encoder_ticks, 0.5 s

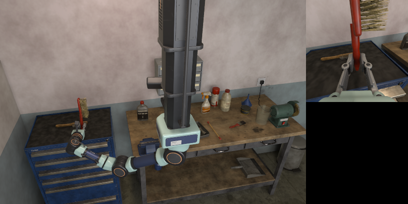R joints -67 54 62 -78 -79 65, 459 520 168, 99 -13 -10, -14 -99 -7, 18. Torso joints 240. Base. Camera -905 263 1146, 84 -14 -53, -18 -98 -2
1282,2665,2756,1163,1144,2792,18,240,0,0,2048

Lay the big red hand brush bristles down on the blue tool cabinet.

1306,2693,2702,1204,1239,3331,0,240,0,0,2048
